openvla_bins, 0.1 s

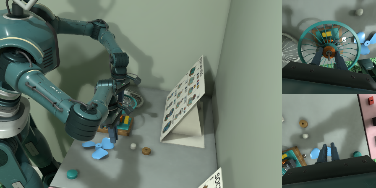R -101 167 1328, 9 90 42, -26 43 -86, 13. L -105 44 1552, -9 88 46, -51 36 -78, 39. Base. Camera 882, 8 -88 -46

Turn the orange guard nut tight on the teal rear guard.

128 128 128 128 128 128 29 128 128 128 130 105 116 125 128 128 128
